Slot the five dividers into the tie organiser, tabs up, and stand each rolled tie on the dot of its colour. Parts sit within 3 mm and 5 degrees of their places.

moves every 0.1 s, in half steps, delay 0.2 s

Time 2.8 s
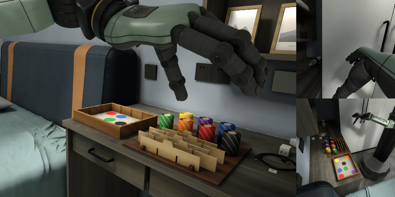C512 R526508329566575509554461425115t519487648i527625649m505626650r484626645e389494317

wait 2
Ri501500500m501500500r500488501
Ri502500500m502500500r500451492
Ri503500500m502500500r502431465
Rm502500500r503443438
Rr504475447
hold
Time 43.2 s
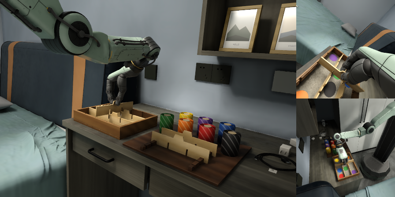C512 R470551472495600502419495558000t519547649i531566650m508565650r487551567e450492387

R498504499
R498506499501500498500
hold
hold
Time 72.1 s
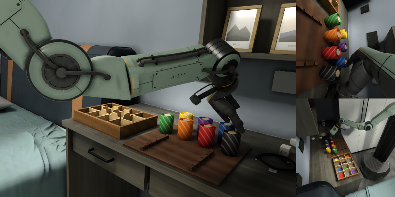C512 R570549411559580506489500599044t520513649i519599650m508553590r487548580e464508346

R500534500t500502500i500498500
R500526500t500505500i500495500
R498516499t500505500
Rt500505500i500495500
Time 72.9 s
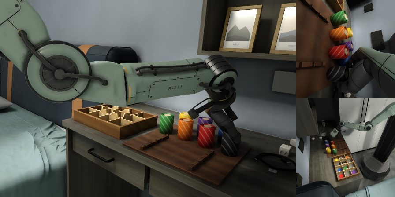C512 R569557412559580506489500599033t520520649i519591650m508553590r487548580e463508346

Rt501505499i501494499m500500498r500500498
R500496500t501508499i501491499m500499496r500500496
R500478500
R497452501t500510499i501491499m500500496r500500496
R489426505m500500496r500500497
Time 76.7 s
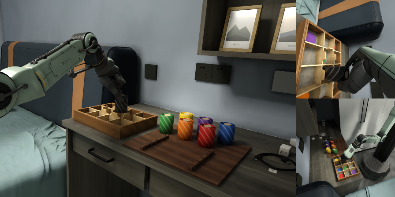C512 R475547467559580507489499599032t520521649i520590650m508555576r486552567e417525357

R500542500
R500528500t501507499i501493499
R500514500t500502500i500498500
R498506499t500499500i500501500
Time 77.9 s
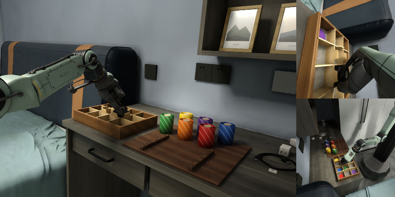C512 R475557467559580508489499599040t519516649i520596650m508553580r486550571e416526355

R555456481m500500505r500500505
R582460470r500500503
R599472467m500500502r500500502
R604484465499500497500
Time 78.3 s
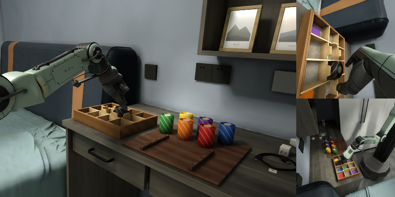C512 R483549464559580508489499599043t520513649i520599650m508552588r486549578e421524356

R604494465
R604496465
R605498464
R605500464
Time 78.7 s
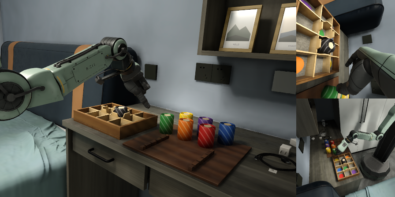C512 R509546455560580508488499599044t520513649i520599650m508553589r486549579e431522357

R603502463499500497500
R602500464
R604498465
R605498464
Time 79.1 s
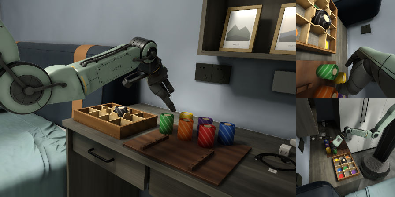C512 R532546447561579508488500599044t520513649i520599650m508553589r486549579e443517357

R605500464499502497500
R602502464
R601504466
R596506467
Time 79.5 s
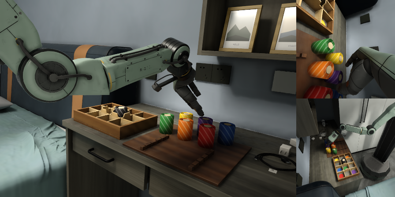C512 R556546439561579507489500599044t520513649i520599650m508553589r486549579e457508358

R575508473501500498500
R550510482
R523506491499500497500
hold
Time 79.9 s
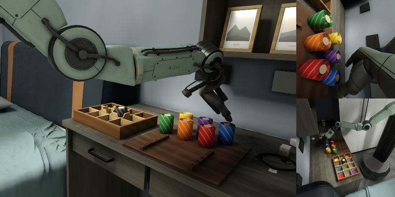C512 R572548433562578507489500599044t519513649i520599650m508553589r486549579e469498358

hold
hold
hold
R499504502
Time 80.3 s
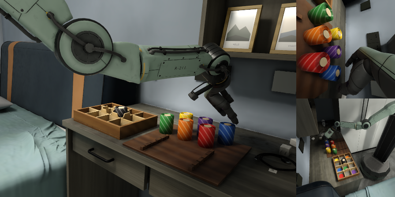C512 R573548432562578507489500599044t519513649i520599650m508553589r486549579e469498358

R499514502
R499526502
R499534502
R500534500t500502500i500499500
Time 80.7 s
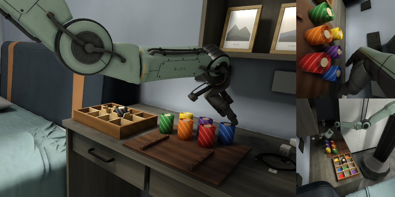C512 R573551433562578507489500599044t519513649i520599650m508553589r486549579e470498358

R500526500t500505500i500495500
R498516499t500505500
Rt500505500i500495500
R500502500t500504500i500495500
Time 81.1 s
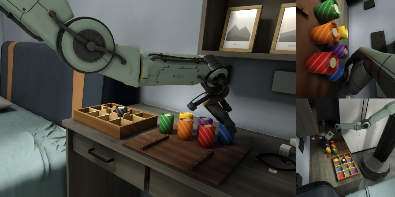C512 R573557433562578507489500599038t520517649i520595650m508553589r486549579e470497358

R500500500t500504500i500494500
Rt500504500i500494500
Rt500501500i500497500
Rt501505499i501494499m500500498r500500498
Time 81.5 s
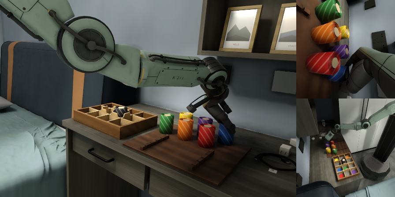C512 R573557433562578507489500599032t519520649i519590651m508553589r486549579e470497358

R500496500t501509498i501491498m500500496r500500496
R500480500t501509499
R499456502t500510499i500491499m500500496r500500497
R492428504i501491499m500500496r500500497
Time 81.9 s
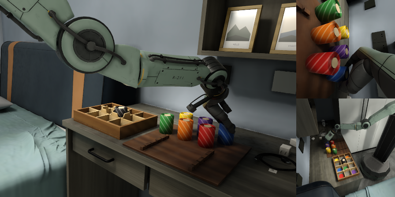C512 R573556433562578507489500599031t520520648i520589650m508553586r486549576e470498358

R481414511m500500496r500500497
R457420525m500500496r500501497
R434434538m500500496r500501497
R420456545499500502500
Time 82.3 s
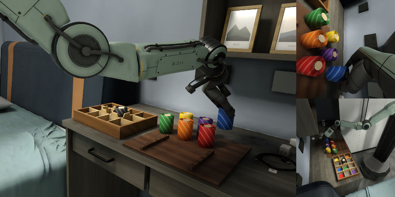C512 R566538437563578507489500599031t519521649i520589650m508553580r486549572e466501359

R414472551m500501497r500501497
R410486553
R408492552
R408496552r500501499
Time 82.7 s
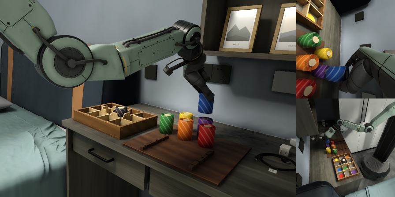C512 R550532446562578507489500599032t519521649i520589650m508554577r486550569e456507362

R409498551
R409500551
R408500552
R408500552
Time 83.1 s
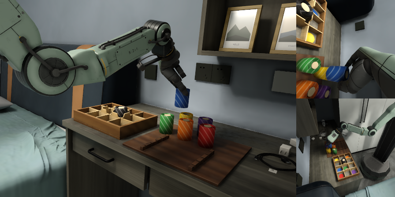C512 R527532459562578507489500599032t519521649i520589650m508554576r486551568e445512366

R409498551
R409500551
R408500552
R408500552502500501500
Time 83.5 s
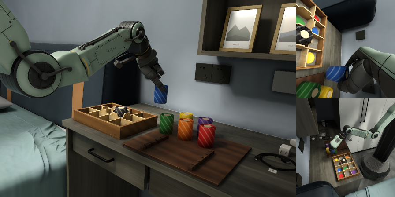C512 R507532471562578507489500599032t519521649i520589650m508554576r486551568e436514369

R408502552
R409504551
R411510552
R415520549
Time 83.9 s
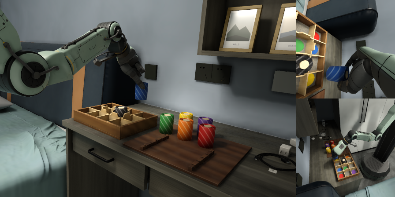C512 R487533482562578507489500599032t519521649i520589650m508554576r486551568e427514374

R421530544
R444538530
R470538516
R489524505
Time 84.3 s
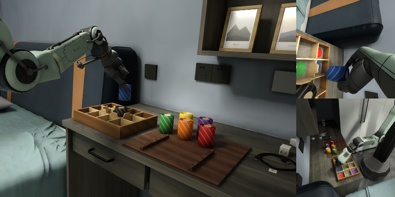C512 R473540491562578507489500599032t519521649i520589650m508554576r486551568e420513378

hold
hold
hold
R500506500
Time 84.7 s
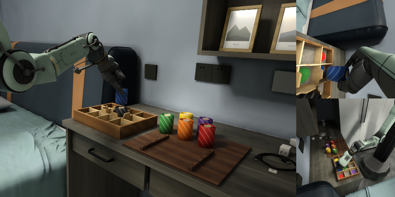C512 R472542491562578507489500599032t519521649i520589650m508554576r486551568e419514377

R501516498
R501528498501500498500
R500538500
R500550500
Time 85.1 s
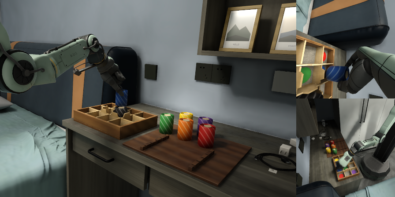C512 R472546491562578507489499599032t519521649i520589650m508554576r486551568e419514376

R500554500
R500544500
R498526499t500507499i500493499
R498512499t500502500i500497500
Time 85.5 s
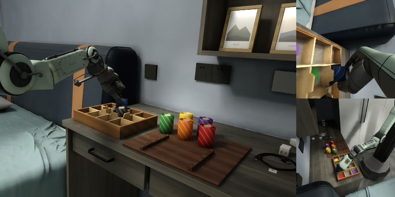C512 R472556491562578507489499599032t519521649i520589650m508554576r486551568e419515375

Rt500499500i500501500
R500500500
Rt500499500i500501500
Rt500499500i500501500
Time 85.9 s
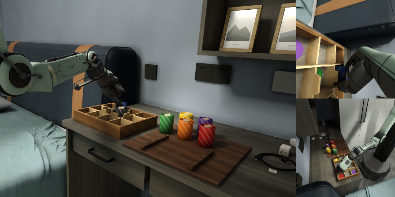C512 R472557491562578507489499599034t519519649i519591650m508554576r486551568e419516375

Rt500497500i500503500
Rt500495500i500506500m500499504r500499503
R502498501t500499500i500501500m500499508r500498507
R505480496t500498500i500503500m500498509r500497508
R511460490t500497500i500504500m500500507r500499506
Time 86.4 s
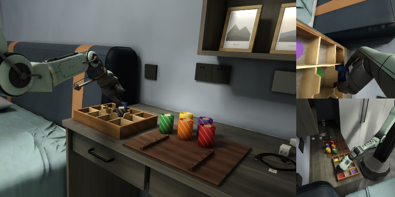C512 R472557491562578507489499599040t519516649i519596650m508553579r486551570e419516375

R533448471499500497500t500497500i500504500m500500505r500499505
R558448452r500500503
R573460440501500496500m500500502r500500502
R582476434500500493500
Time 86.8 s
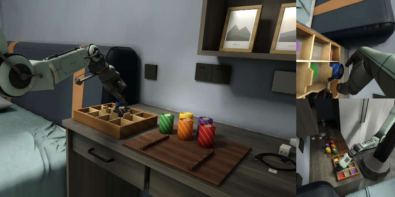C512 R479547485564577508489499599043t519513649i519599650m508552589r486548579e421517372

R583490432500500493500
R584498431499500494500
R586500432499502494500
R586502432500502493500
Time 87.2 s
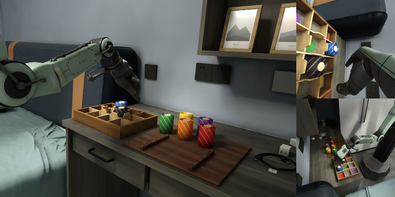C512 R495544472567574508488499599044t519513649i519599650m508552589r486548579e426520363

R583508432500500493500
R578514432500500493500
R562520450
R541524467499500497500
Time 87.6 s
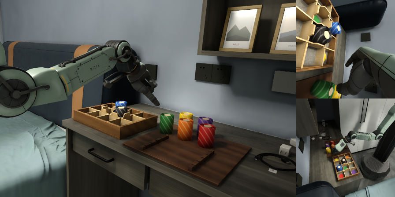C512 R516545455570570508488500599044t519513649i519599650m508552589r486548579e430522355

R521518483
hold
hold
hold
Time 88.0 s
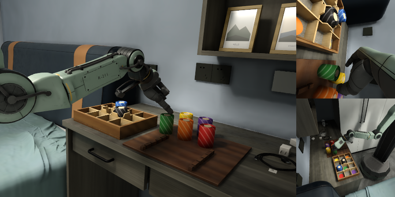C512 R522549450571570508488500599044t519513649i519599650m508552589r486548579e431523353

hold
R500514500501502498500
R498528499
R497534501
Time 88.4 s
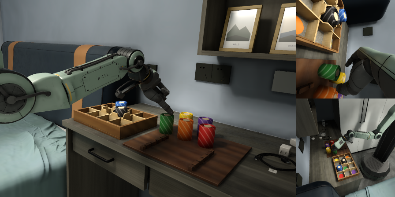C512 R522549450571569508488500599044t519513649i519599650m508552589r486548579e431523353

R499532502t500502500i500499500
R500526500t500506500i500496500
R498516499i500495500
R500506500t500505500i500495500
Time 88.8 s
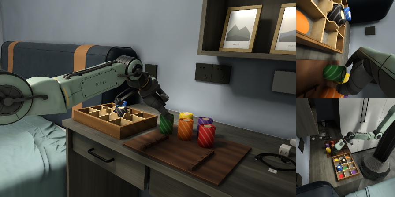C512 R521557450572569508489500599041t519515649i519598650m508552589r486548579e430524352

Rt500504500i500495500
Rt500504500i500494500
Ri500494500
Rt500501500i500498500
